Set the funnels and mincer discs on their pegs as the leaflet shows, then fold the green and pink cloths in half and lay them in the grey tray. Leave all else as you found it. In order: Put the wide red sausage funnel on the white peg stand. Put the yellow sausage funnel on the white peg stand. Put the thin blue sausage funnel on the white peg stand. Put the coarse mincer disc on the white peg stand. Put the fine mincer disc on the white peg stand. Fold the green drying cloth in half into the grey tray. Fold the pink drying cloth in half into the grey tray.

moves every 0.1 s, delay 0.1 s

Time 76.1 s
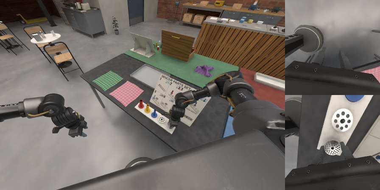C551 R556691323501600500511500599050e603581327 L406661300500600500477500597042e359564274 E486550

R501516500
R500510500
hold
hold
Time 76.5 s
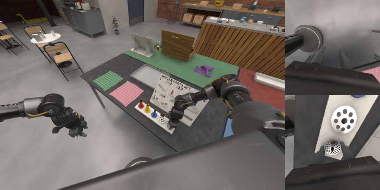C551 R556697323500600500511500599050e602585326 L406661300500600500477500597042e359564274 E486550

hold
hold
R500500500500500500520 L500500500500500500515
hold
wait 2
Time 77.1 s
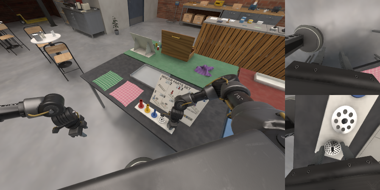C551 R556697323500600500511500599058e602586326 L406661300500600500477500597050e359564274 E486550

R500498500 L500500500
R500491500 L502503505500503500500
R498483500 L504508511500506500500
R488473499500501500500e496484508 L508514521500512500500
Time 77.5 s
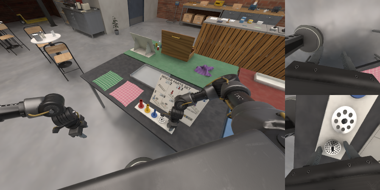C551 R556696323500600500511500599070e603585327 L406662301500600500478500598057e359564274 E486550

R476469497500502500500e484483514 L511520529500516500500
R459477496500504500500e466492518 L512524534500519500500
R447490494500505500500e451504518 L512525536500520500500
R440498493500506500500e441510516 L512525536501521500500
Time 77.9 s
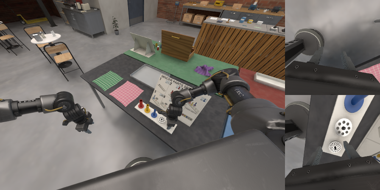C551 R547685322500600500514500599070e597580331 L410669311500600500498500600057e366569282 E486550

R439500492500506500500e439510513 L513525536501521500500
R440500492500506500500 L512524535501520500500
R440499492500505500500 L513523534500519500500
R441499493500505500500 L510517526500515500500
